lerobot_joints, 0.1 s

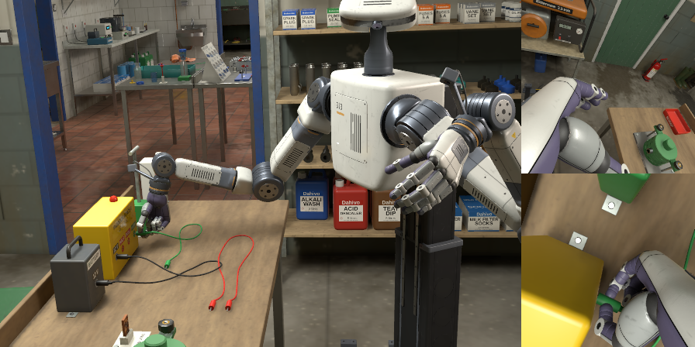R joints 22 27 9 82 30 -93 121, 598 -424 50, 60 50 -62, -33 -55 -77, 1, tips 18 35 107, 18 57 109, 7 46 62, -10 44 56, -22 41 51. L joints -33 48 90 136 79 -87 85, 326 492 426, 73 -44 -52, -46 -88 11, 96, tips 15 12 123, 21 -106 124, 4 -106 125, -13 -107 122, -28 -104 102. Torso joints 788. Base. Camera 949 1422 782, -36 -89 -29, -92 38 -4
{"right_j1.pos": 22.1, "right_j2.pos": 27.1, "right_j3.pos": 8.5, "right_j4.pos": 81.6, "right_j5.pos": 29.6, "right_j6.pos": -92.6, "right_j7.pos": 120.8, "right_grip.pos": 1, "right_thumb_x.pos": 18.4, "right_thumb_y.pos": 35.2, "right_thumb_z.pos": 106.5, "right_index_x.pos": 18.3, "right_index_y.pos": 57.2, "right_index_z.pos": 108.6, "right_middle_x.pos": 6.7, "right_middle_y.pos": 45.7, "right_middle_z.pos": 62.0, "right_ring_x.pos": -10.0, "right_ring_y.pos": 43.5, "right_ring_z.pos": 55.8, "right_little_x.pos": -21.7, "right_little_y.pos": 41.5, "right_little_z.pos": 50.6, "left_j1.pos": -32.7, "left_j2.pos": 47.6, "left_j3.pos": 89.6, "left_j4.pos": 136.2, "left_j5.pos": 79.3, "left_j6.pos": -87.1, "left_j7.pos": 85.0, "left_grip.pos": 100, "left_thumb_x.pos": 15.0, "left_thumb_y.pos": 12.0, "left_thumb_z.pos": 123.1, "left_index_x.pos": 21.1, "left_index_y.pos": -105.6, "left_index_z.pos": 124.2, "left_middle_x.pos": 4.0, "left_middle_y.pos": -106.2, "left_middle_z.pos": 125.3, "left_ring_x.pos": -12.6, "left_ring_y.pos": -106.9, "left_ring_z.pos": 121.5, "left_little_x.pos": -28.2, "left_little_y.pos": -104.4, "left_little_z.pos": 102.2, "t1.pos": 788.5, "forward.pos": 0.0, "left.pos": 0.0, "turn_left.pos": 0.0}

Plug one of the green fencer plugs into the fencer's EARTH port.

{"right_j1.pos": 23.3, "right_j2.pos": 27.0, "right_j3.pos": 8.1, "right_j4.pos": 80.4, "right_j5.pos": 29.2, "right_j6.pos": -92.9, "right_j7.pos": 121.1, "right_grip.pos": 0, "right_thumb_x.pos": 21.4, "right_thumb_y.pos": 56.2, "right_thumb_z.pos": 93.5, "right_index_x.pos": 24.3, "right_index_y.pos": 34.2, "right_index_z.pos": 90.6, "right_middle_x.pos": 6.6, "right_middle_y.pos": 46.7, "right_middle_z.pos": 60.0, "right_ring_x.pos": -10.0, "right_ring_y.pos": 44.5, "right_ring_z.pos": 53.8, "right_little_x.pos": -21.7, "right_little_y.pos": 42.5, "right_little_z.pos": 49.6, "left_j1.pos": -32.7, "left_j2.pos": 47.6, "left_j3.pos": 89.5, "left_j4.pos": 136.2, "left_j5.pos": 79.2, "left_j6.pos": -87.1, "left_j7.pos": 85.1, "left_grip.pos": 100, "left_thumb_x.pos": 15.0, "left_thumb_y.pos": 12.0, "left_thumb_z.pos": 123.1, "left_index_x.pos": 21.1, "left_index_y.pos": -105.6, "left_index_z.pos": 124.2, "left_middle_x.pos": 4.0, "left_middle_y.pos": -106.2, "left_middle_z.pos": 125.3, "left_ring_x.pos": -12.6, "left_ring_y.pos": -106.9, "left_ring_z.pos": 121.5, "left_little_x.pos": -28.2, "left_little_y.pos": -104.4, "left_little_z.pos": 102.2, "t1.pos": 788.5, "forward.pos": -0.1, "left.pos": -0.1, "turn_left.pos": 0.0}
